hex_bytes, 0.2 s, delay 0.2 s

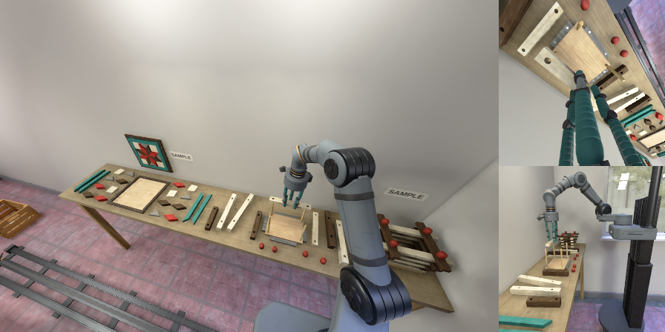R 203 669 521, 0 100 -1, -27 0 -96, 40. Base. Camera 869, 0 64 77, 100 0 0

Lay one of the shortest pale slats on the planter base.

8017A187D8147F87FDC1C800800800
